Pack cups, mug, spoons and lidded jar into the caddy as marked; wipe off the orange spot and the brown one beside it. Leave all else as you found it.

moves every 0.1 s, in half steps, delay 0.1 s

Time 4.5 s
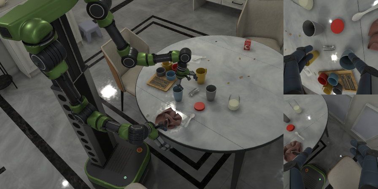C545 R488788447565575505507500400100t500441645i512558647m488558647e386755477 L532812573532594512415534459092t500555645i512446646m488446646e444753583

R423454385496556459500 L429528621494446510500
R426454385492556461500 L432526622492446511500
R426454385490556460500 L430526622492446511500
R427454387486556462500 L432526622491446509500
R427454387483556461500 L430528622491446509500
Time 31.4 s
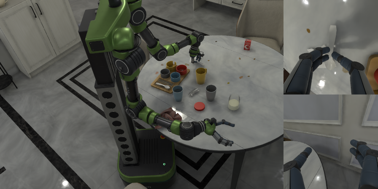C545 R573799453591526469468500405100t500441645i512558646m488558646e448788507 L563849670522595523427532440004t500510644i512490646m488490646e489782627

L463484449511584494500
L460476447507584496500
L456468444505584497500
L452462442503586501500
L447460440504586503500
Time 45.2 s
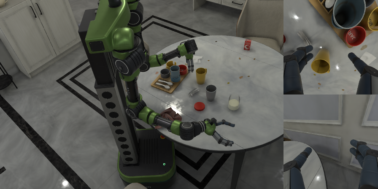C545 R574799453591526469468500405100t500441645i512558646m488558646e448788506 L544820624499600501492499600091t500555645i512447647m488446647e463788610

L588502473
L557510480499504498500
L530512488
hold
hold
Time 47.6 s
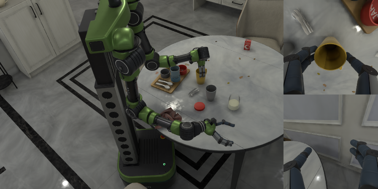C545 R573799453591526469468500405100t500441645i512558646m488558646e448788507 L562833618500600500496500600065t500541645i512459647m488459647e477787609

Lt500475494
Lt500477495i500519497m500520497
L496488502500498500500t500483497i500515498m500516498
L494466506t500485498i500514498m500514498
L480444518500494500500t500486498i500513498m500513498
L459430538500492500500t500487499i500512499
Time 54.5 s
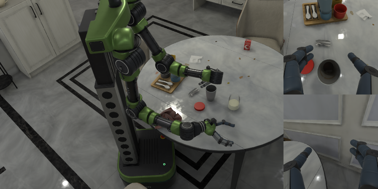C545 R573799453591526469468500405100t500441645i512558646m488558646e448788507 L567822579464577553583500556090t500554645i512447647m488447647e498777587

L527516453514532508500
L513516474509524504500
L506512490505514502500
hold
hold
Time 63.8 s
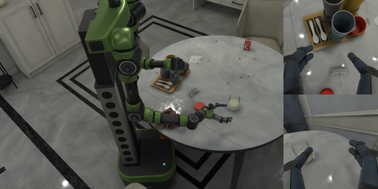C545 R584827515599516504504500400095t500444646i512555647m488555647e449788501 L523823602481591536587499549090t500554645i512447647m488447647e446787619

R519556622502478495500 L569538380476492486500
R518552616502478495500 L570540382476490486500
R514544597500480496500 L568542383475492484500
R511532574501484497500 L566542384475490484500
R505520543 L564546388473490485500
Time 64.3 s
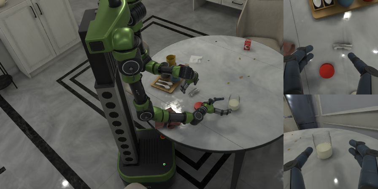C545 R588839539598513518518500402095t500443646i512555647m488555647e463788501 L537832577488597520584499555090t500554645i512447647m488447647e462788609

R501508522 L561546394473490483500
L546546418475492484500
L529540445479492486500
L513528474485496490500
L506514490
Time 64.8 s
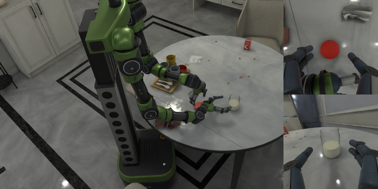C545 R589842545597512522522500402095t500443646i512555647m488555647e468788502 L549841557497600504580500560090t500554645i512447647m488447647e471787601

hold
hold
L498500501
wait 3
L496498502
hold
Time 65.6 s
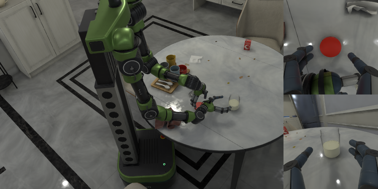C545 R589841545597512522522500402095t500443646i512555647m488555647e468788502 L550843556500600500579500561090t500554645i512447647m488447647e470787602

hold
hold
R515502503 L498518501
R532508508 L498536501
R549510510 L498548501
R553514514 L498548501
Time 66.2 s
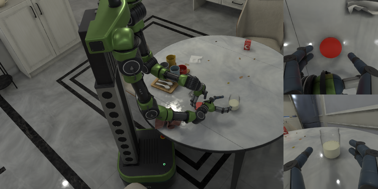C545 R591842545597512522522501402095t500443646i512555647m488555647e470787503 L550845556500600500579500561090t500554645i512447647m488447647e470787602

R552512512 L498540501
R545510512t500503500i500497500m500497500 L497532499t500496500i500504500m500504500
R534506509t500510500i500489500m500489500 L497520499t500488500i500511500m500512500
R526504506t500510500 L497512499t500488500i500511500m500512500
R516502505t500510500i500489500m500489500 Lt500488500i500512500m500512500
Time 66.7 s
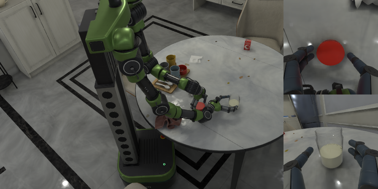C545 R601845547597512522522500402087t500447646i512551647m488551647e485784506 L550854556500600500579500561081t500550646i512451647m488451647e471787601

Rt500511500i500489500m500489500 L498502501t500496500i500503500m500503500
Rt500501500i500499500m500499500 Lt500486498i500509499m500510499
Rt500511498i500491499m500491499 Lt500476495i500517497m500519497
Rt500522495i500483497m500484497 Lt500471493i500521496m500523496
Rt500529492i500477495m500477495 Lt500472493i500523496m500524496
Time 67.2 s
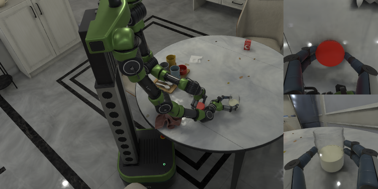C545 R604845548597512522522500402065t500458646i512540647m488540647e488783506 L550854556500600500579500561065t500541645i512459647m488459646e471787601

Rt500526494i500478496m500479496 L499486503500498500500t500475495i500521497m500522497
Rt500526494i500477496m500477496 L502462504t500477496i500520497m500521497
Rt500524495i500479496m500479496 L515434515500494500500t500478496i500519497m500520497
Rt500522496i500480497m500480497 L536412533500492500500t500479496
Rt500521496i500481497m500481497 L562402546498488501500i500518498m500519498
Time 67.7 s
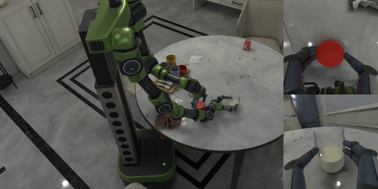C545 R604845548597512522522500402061t500461645i512539647m488539646e488783506 L550850557500600500579500562064t500540645i512459646m488459646e470787602

Rt500520496 L584402550498488501500t500480497
Ri500482497m500482497 L601408543499488503500
L612414530498488501500
L620424514498488501500
L626430502500488500500
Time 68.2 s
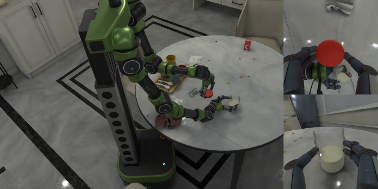C545 R604845548597512522522500402062t500460645i512539647m488539647e488783506 L567831565499600498573502568065t500540645i512459647m488459647e481785598

L629442482500488500500
L629456461502488499500
L620476439502488499500
L607496421504488498500
L583512418503488496500
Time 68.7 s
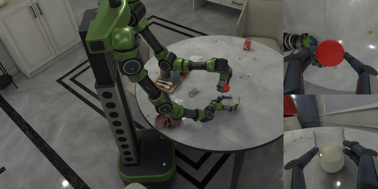C545 R604845548597512522522500402062t500460645i512539647m488539647e488783506 L593821561498600498567503574065t500541645i512459647m488459647e505773588

L557526433503490496500
L531528456503492496500
hold
hold
hold
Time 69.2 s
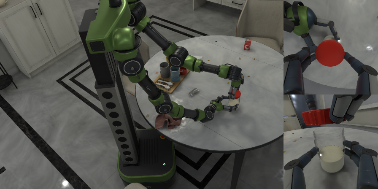C545 R604845548597512522522500402062t500460645i512539647m488539647e488783506 L605825549499600501562500579065t500541645i512459647m488459647e520758577

L496500502499500498500
hold
hold
L497514499
L497530499
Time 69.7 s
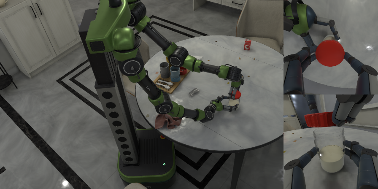C545 R604845548597512522522500402062t500460645i512539647m488539647e488783506 L605825548500600500562500579065t500541645i512459647m488459647e519759577

L497538499
L496532502
L496520502
L496508502500504500500
L496504502500518500500
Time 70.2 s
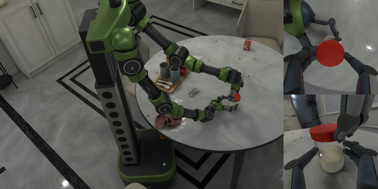C545 R603845548597512522522500402062t500461645i512539647m488539647e488783506 L605831548500600500562500579065t500541645i512459647m488459647e520757576

L496504502500538500500
L497504499500564500500
L496504500500584500500
L496504500500596500500
Rt500519497 L496504500500600500500
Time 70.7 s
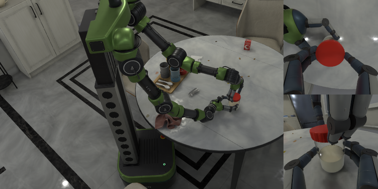C545 R603845548597512522522500402062t500461645i512539647m488539646e488783506 L606831548500600500582500558064t500541645i512459647m488459647e516763579

L496504500500602500500
L496504500499600498500
L496504500499590498500i500516498m500517498
L497504499497574499500t500484498i500512499m500513499
L496502500498548501500t500495500i500504500m500504500
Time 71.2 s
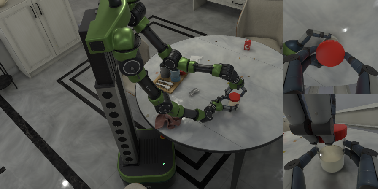C545 R603845548597512522522500402062t500460645i512539646m488539646e488783506 L605831548500600501600500493064t500541645i512460647m488460647e510770586

L496502502498522501500t500501500i500499500m500499500
L496502500500488500500t500502500i500498500m500498500
L498502501500456500500t500502500i500497500m500497500
L497500499500424500500t500503500i500496500m500496500
L498498501500400500500t500508500i500493500m500492500
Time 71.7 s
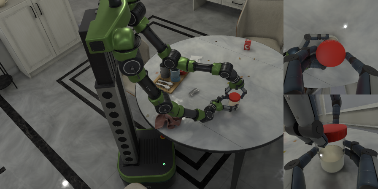C545 R603845548597512522522500402062t500460645i512539647m488539647e488783506 L605832548500600500598501482070t500545645i512458647m488458647e510771587

L498496501501386497500t500507500i500494500
L498496501501380497500t500504500m500496500
L501496502501380497500
L501496502502382499500
L501496502502394499500
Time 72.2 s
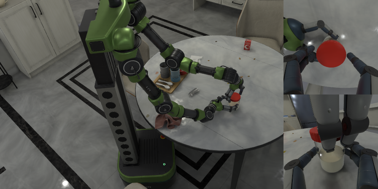C545 R603845548597512522522500402062t500460645i512539647m488539646e488783506 L605832548499600499584501555084t500551645i512451647m488451647e515764580

L498496501502412499500t500495501i500504500m500504500
L496496502502442499500t500487501i500512500m500511500
Lt500488500m500511500
Lt500497500i500502500m500502500
Lt500489498i500507499m500507499
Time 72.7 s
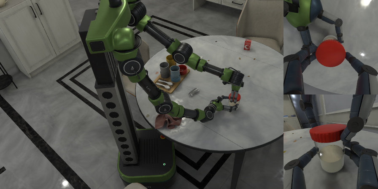C545 R604845548597512522522500402062t500460645i512539646m488539646e488783506 L605832548500600500542500591068t500543646i512459647m488458647e526750573

Lt500478496i500516498m500515498
L496498502500504500500t500472493i500522496m500521496
L496498502500522500500t500474494i500521497m500520497
L496498502500548500500t500473494i500523496m500522496
L496498502500578500500t500476495i500522497m500521497
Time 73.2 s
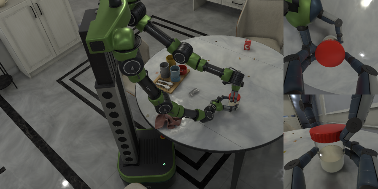C545 R603845548597512522522501402062t500460645i512539646m488539646e488783506 L605832548500600500543500590064t500540645i512459646m488459646e526750573

L496498500500600500500t500477496i500521497m500519497
L496500500500614500500t500478496i500520497
L496500500500620500500t500479496i500519497m500517497
L498500501499622498500i500518497
L498498501499620498500m500516498
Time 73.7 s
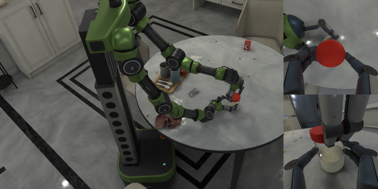C545 R603845548597512522522500402062t500460645i512539646m488539646e488783506 L605832548499600501589501545064t500541645i512459647m488460646e514765581

L498498501499608498500
L498498501499588498500t500484498i500513499m500512499
L498496501497558499500t500495500i500504500m500504500
L498496501497528499500t500501500i500499500m500499500
L498496501497490499500t500502500i500498500m500498500
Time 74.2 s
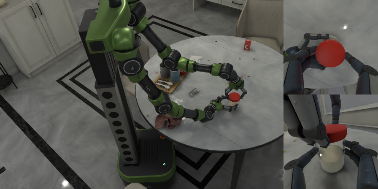C545 R603845548597512522522500402062t500460645i512539646m488539646e488783506 L605832548500600501597500477066t500542645i512459647m488460647e509771588

L498496501500456500500t500502500i500497500m500497500
L498496501500424500500t500503500i500496500m500496500
L498498501500400500500t500507500i500492500m500492500
L498498501500386500500
L498498501502380499500t500504500i500496500
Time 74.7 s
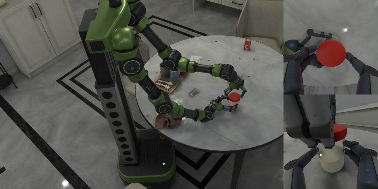C545 R603845548597512522522500402062t500460645i512539646m488539646e488783506 L605832548499600500600501507076t500547645i512454647m488455647e510769585

L501496502502380499500
L501496502504382498500
L500496500502394499500
L498496501502412499500t500495500i500504500m500504500
L496496502502442499500t500487500i500512500m500512500
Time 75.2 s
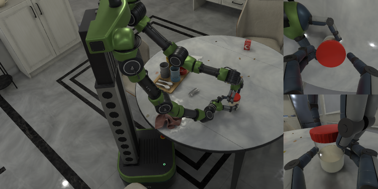C545 R604845548597512522522500402062t500460645i512539646m488539646e488783506 L605832548499600500562501578084t500551645i512451647m488450647e521757576

Lm500512500
Li500505500m500505500
Lt500485498i500509499m500509499
Lt500474495i500518498m500518498
L496498502500504500500t500473494i500520497m500520497
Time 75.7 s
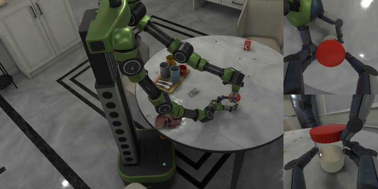C545 R603845548597512522522501402062t500460645i512539646m488539646e488783506 L605832548500600500541500591066t500542645i512459647m488459647e527748573

L496498502500522500500t500471493i500523496m500523496
L496500502500548500500t500474494i500521496m500521496
L496500502500578500500t500475495i500520497m500520497
L496500500499600498500t500477496i500519497m500519497
L496500500499614498500i500518497m500518497
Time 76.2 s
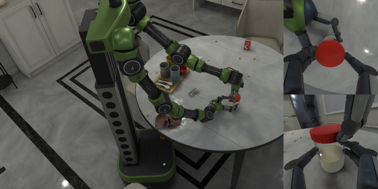C545 R603845548597512522522501402062t500460645i512539646m488539646e488783506 L605832548499600500559500581064t500541645i512459647m488459646e522755575

L496500500499620498500t500478496
L498500501500622500500i500517497
L498500501500620500500
L498498501499608498500m500516498
L498498501497590499500t500483498i500512499m500512499
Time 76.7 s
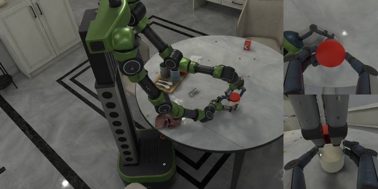C545 R603845548597512522522500402062t500460645i512539646m488539646e488783506 L605832548499600501599501513065t500541645i512460647m488460646e511769584

L498498501497558499500t500494500i500504500m500504500
L498496501497526499500t500501500i500499500m500499500
L498496501499488498500t500502500i500498500m500498500
L498496501500452500500t500503500i500497500m500497500
L498498501500418500500t500503500i500496500m500496500
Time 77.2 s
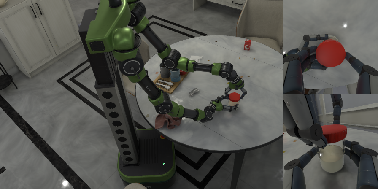C545 R603845548597512522522500402062t500460645i512539646m488539646e488783506 L605832548500600500597500476069t500544645i512458647m488458647e509771588

L498498501500392500500t500508500i500493500m500493500
L498498501500376500500t500506500i500494500m500494500
L500498500502372499500
L501496502501384497500m500498500
L501496502504404498500t500495501i500504500m500504500
